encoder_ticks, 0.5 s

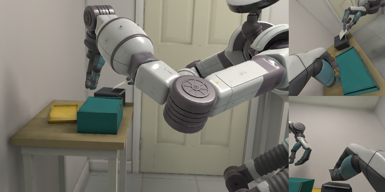R joints 83 57 -77 140 -52 -67 118, 655 -77 129, 86 43 -28, 40 -22 89, 0, tips 21 50 153, 25 67 155, 9 55 81. L joints 110 45 -52 101 86 -88 -30, 772 179 164, 15 21 -97, -23 96 17, 14, tips 21 -41 153, 30 -75 154, 6 -75 155. Torso joints 274. Base. Camera 531 1334 431, 4 -97 -25, -100 -5 3
2988,2697,1176,3640,1456,1280,3391,0,21,50,153,25,67,155,9,55,81,3304,2558,1452,3192,3030,1042,1705,14,21,-41,153,30,-75,154,6,-75,155,274,0,0,2048

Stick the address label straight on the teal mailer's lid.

3041,2551,1174,3584,1542,1280,3328,0,23,55,151,26,61,153,10,55,81,3305,2558,1452,3193,3030,1042,1706,14,21,-41,154,30,-75,154,6,-75,155,274,0,0,2048
